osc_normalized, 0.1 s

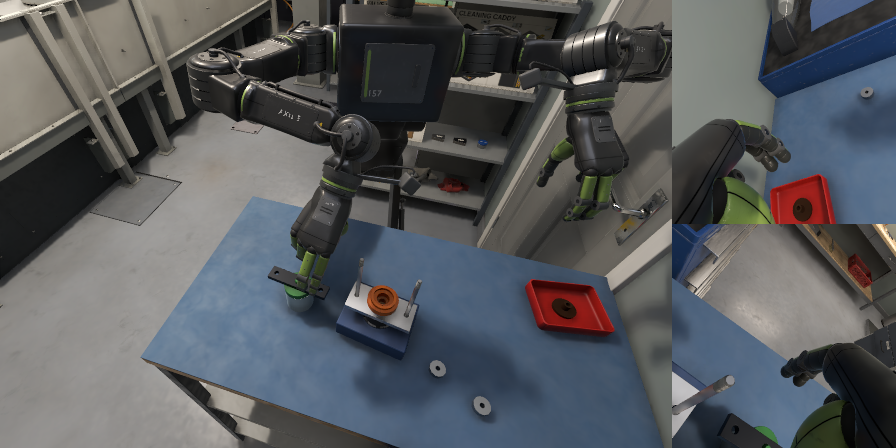R 571 -168 167, -6 -11 -99, 92 -40 -1, 95, tips 15 -8 124, 24 102 125, 6 101 125, -10 40 66, -21 39 59. L 500 235 272, 0 1 -100, -99 -16 0, 70, tips 15 -5 125, 24 -89 125, 6 -89 125, -10 -40 66, -21 -39 60. Base. Camera 908 -154 639, -67 2 -74, 0 100 2

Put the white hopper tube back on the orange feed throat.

[-0.028, -0.095, -0.089, 0.003, -0.009, 0.000, -0.98, 0.000, 0.000, 0.000, 0.000, 0.000, 0.000, 0.000, 0.000, 0.000, 0.000, 0.000, 0.000, 0.000, 0.000, 0.000, 0.000, -0.002, 0.000, 0.000, 0.000, 0.000, -0.45, 0.000, 0.000, 0.000, 0.000, 0.000, 0.000, 0.000, 0.000, 0.000, 0.000, 0.000, 0.000, 0.000, 0.000, 0.000, 0.000, 0.000, 0.000]
